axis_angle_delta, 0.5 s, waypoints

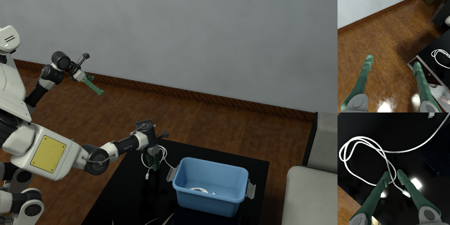R 770 -107 16, 20 4 -98, 21 -98 0, 23. L 651 349 248, 65 7 -76, 2 -100 -7, 124. Camera 144 -1433 1317, 39 73 -56, 89 -46 2

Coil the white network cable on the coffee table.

right position: -0.1 0.2 -0.3; rotation: 0.95 0.15 0.28 0.4; gripper: 0.0
left position: 0.0 0.0 0.0
